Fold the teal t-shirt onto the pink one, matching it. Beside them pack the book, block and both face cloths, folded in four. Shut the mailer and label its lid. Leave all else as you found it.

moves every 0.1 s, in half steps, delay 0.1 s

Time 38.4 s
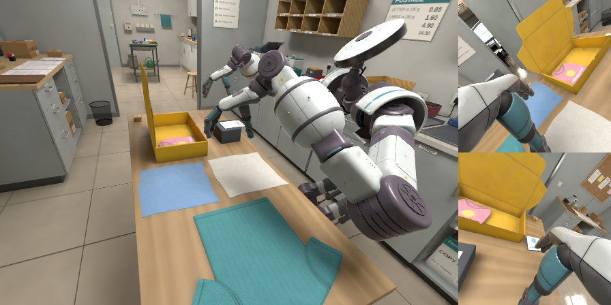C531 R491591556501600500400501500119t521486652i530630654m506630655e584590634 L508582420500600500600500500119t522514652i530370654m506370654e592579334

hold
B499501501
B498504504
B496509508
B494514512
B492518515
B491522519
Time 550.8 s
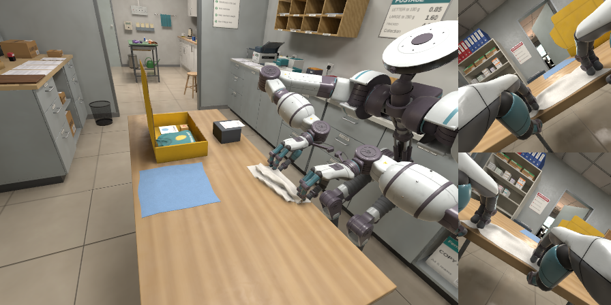C531 R564630441451584477424446464023t522536653i530578654m506580654e562563563 L581630398453586482581550531025t522464652i530421654m506417654e691599318

R506502502495500510500t500501501i500499501m500498501e499510490 L504504502498500508500t499508502i500496501m500503501
Rt500500501i500501500m500500501 L502504502t500498500i500503499m500501499
Rt502515496i500491497m500495498 Lt501485497i500511497m500505498
Rt500500501i500499500m500498500 Lt500497500i500501500m500501500
R500500500t500505498i500497499m500497499 L500502500500500500500t500501500i500499500
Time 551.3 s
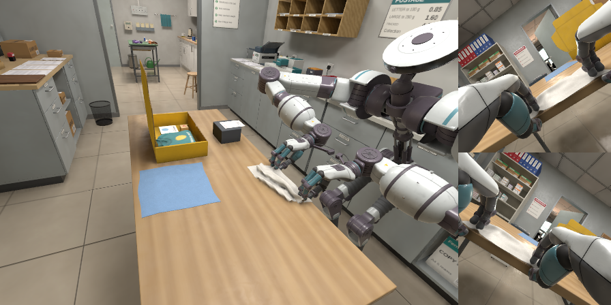C531 R565630442446580474428440466006t522547651i530572652m506575653e562565562 L582629399449584480578555530016t522459652i530426654m506421654e692601318

Rt500499500i500501501m500500501 Lt500499500i500502500m500501500
Rt500501500m500499500 Lt500496499
Lt500495499i500504499
Lt500503501i500499500m500499500
Rt500501500i500499500m500499500 Lt500499500i500502499m500501500
R500500500498500504500t500499500i500501500m499500500 L500502500498500504500t500499500i500501500
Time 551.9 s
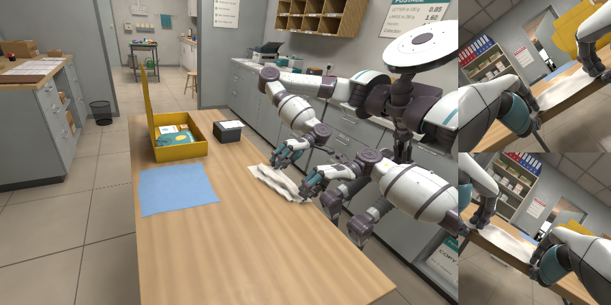C531 R565630442446580474428440466007t522546652i530573654m506575654e562565562 L582629399448583480578555530018t522460652i530425654m506420654e692601318

R500498500496500508500t500497501i500502501m500501501 L500500500495500510500t500501500i500498500m500501500
R498498500495500510500t499491501i500507501m500505501 L500500500495500512500t500506501i500492501m500497500
R498498498495500510500t499495501i500503501m500502500 L498498498495500514500t500504501i500495501m500499501
R494498498500500502500t500494500i500504500m500504500 L496498498498500504500t500506501i500495501m500496501
R490498495507500488500t500499500i500501500m500501500e502478504 L492498498505500488500t500502500i500499500m500499500e486484497
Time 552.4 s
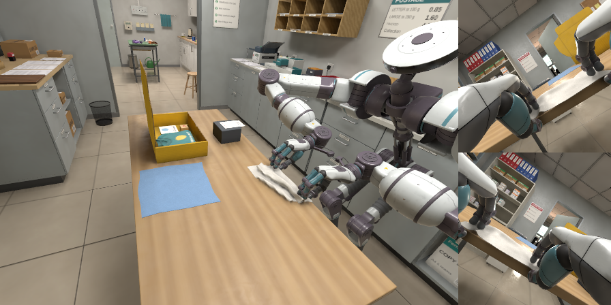C531 R564629442441576472432435468018t521539653i530578655m506577654e562568561 L582629399442578478573563528025t521464653i530419655m506419655e694603319

R490498495509500482500t500496500i500504500m500504500e502470506 L492498498507500482500t500504500i500497500m500497500e484476495
R496500498509500482500t500499500i500501500m500501500e504476508 L494500498507500482500t500501500i500500499m500500499e486480497
R498502500507500482500t500497500i500502500m500502500 L496502498507500482500
R498504500507500482500t500501500i500499500m500499500 L498502498507500484500t500498500i500501500m500501500
R500502500502500492500t501503500i500498500 L502502500502500494500t500497499
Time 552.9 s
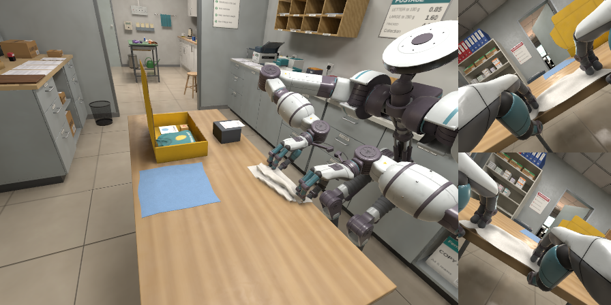C531 R563630441453586478423448464025t521535653i530581655m506581655e562562563 L581630398454587482581549531030t521468653i530418654m506417654e691599318

R504502502498500506500t500501500i500499500m500499500 L506504502498500508500t501489498i499505499m500503500
R506504502493500514500e496512492 L508506504493500516500t500498500i500502500m500502500
R508504502493500516500t501508498i500495498m500497499 L510506505493500518500t500503501i500504500m500505500
R508502502493500514500t500500501i500499500m500499500 L510506503493500518500m500500499
R508502504493500514500t500502500i500497500m500496500 L510506505493500516500t500499500i500501500m500501500e512514503
